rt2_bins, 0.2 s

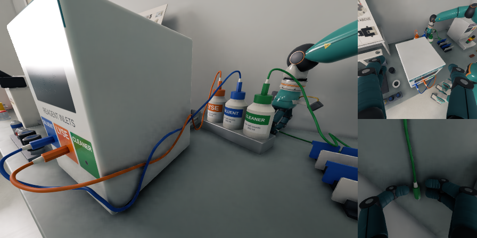R 629 -314 4, 9 5 -99, -51 86 -1, 29, tips 0 -24 129, 12 22 130, -12 23 131. L 382 260 413, 46 -67 -58, -82 -57 0, 126, tips 0 75 145, 12 -74 147, -12 -74 147. Base. Camera 192 5 198, 94 5 -33, 5 -100 0

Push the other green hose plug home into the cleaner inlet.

0 130 128 128 128 128 142 197 128 128 128 128 128 128 128 128 128 128 128 128 128 128 128 0 128 128 128 128 128 128 128 128 128 128 128 128
